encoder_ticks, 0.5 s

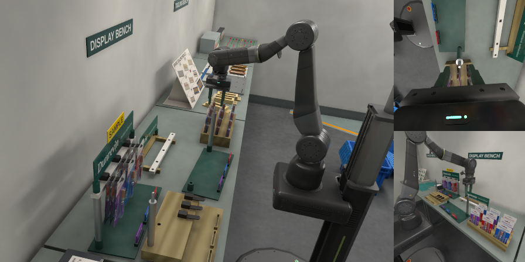R joints 16 26 82 0 72 -107, 497 -194 273, 0 0 -100, 100 2 0, 46. Torso joints 524. Base. Camera 333 1250 880, 14 -87 -47, -97 -21 10
2230,2349,2980,2046,2863,830,46,524,0,0,2048

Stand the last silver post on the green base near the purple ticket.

2093,2299,2978,2047,2916,967,46,524,0,0,2048
